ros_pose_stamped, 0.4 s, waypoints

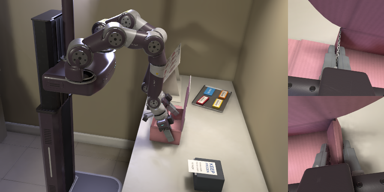R 479 -85 835, 46 3 -89, -1 -100 -4, 29. L 495 135 849, 78 -1 -63, -1 -100 0, 7. Base. Camera 443 -1275 1667, -9 88 -46, 99 14 8
right_pose: {position: {x: 0.4790, y: -0.0850, z: 0.8346}, orientation: {x: -0.971, y: 0.009, z: -0.236, w: 0.019}}
right_gripper: {position: 0.0290}
left_pose: {position: {x: 0.4955, y: 0.1346, z: 0.8492}, orientation: {x: 0.902, y: -0.006, z: 0.433, w: 0.004}}
left_gripper: {position: 0.0066}
base: {forward: 0.0000, left: 0.0000, turn_left: 0.000}

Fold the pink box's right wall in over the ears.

right_pose: {position: {x: 0.4810, y: -0.0989, z: 0.8306}, orientation: {x: -0.971, y: 0.007, z: -0.237, w: -0.003}}
right_gripper: {position: 0.0000}
left_pose: {position: {x: 0.4956, y: 0.1346, z: 0.8434}, orientation: {x: 0.900, y: -0.009, z: 0.436, w: 0.004}}
left_gripper: {position: 0.0000}
base: {forward: 0.0001, left: 0.0001, turn_left: 0.000}
